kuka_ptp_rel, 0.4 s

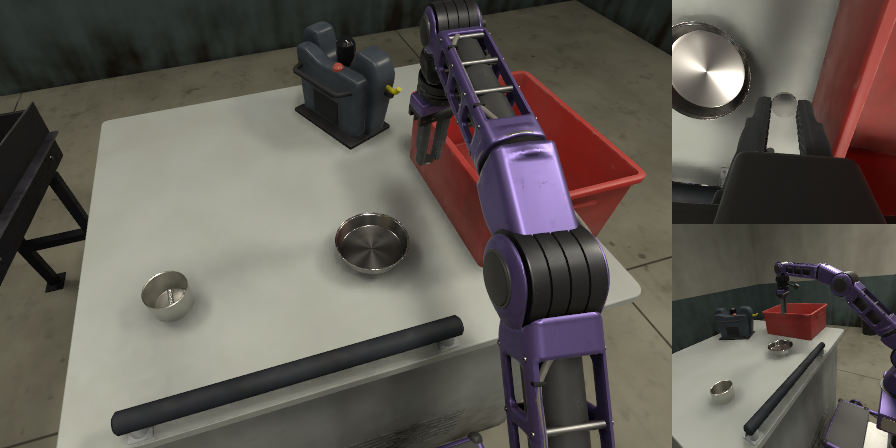R joints 9 39 1 42 -3 92 -16, 635 -106 211, 11 -5 -99, 12 -99 7, 21. Torso joints 76. Camera 90 205 713, 65 -16 -75, -28 -96 -4

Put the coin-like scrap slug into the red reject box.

PTP_REL {A1 7.99, A2 1.20, A3 -0.58, A4 -4.32, A5 0.57, A6 0.15, A7 -8.50}
GRIP(0.0)
